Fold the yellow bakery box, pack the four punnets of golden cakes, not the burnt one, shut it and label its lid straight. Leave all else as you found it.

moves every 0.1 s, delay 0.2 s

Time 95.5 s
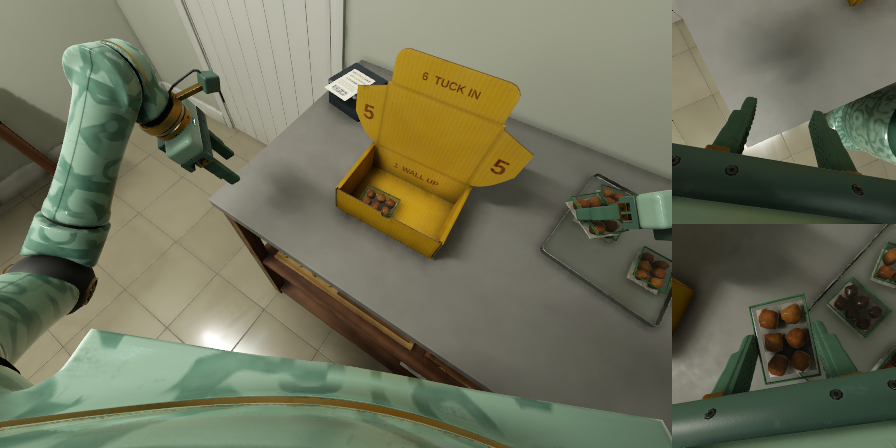C561 R608604313490588546597500523056e637542222 L451605341535593512533500406055e403592279 E508561

R436498501500479500500
R436498506500478501500
R437497511500479501500
R438498513500479500500
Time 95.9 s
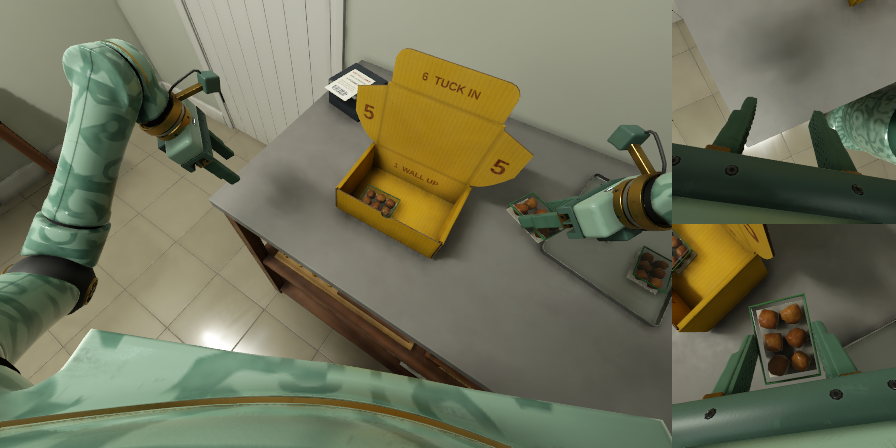C561 R581603313477588540586500551056e634554234 L451605341535593512533500406055e403592279 E508561

R439498513500479500500
R441500513500480500500
R453512516501483500500
R467523517501487500500
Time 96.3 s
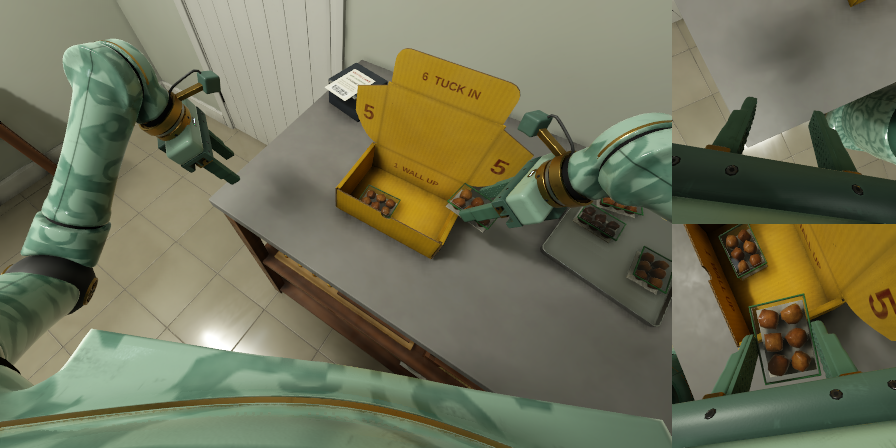C561 R555603318465588531567500574056e623567255 L451605341535593512533500406055e403592279 E508561

R484519511500493501500
hold
R501500500
hold
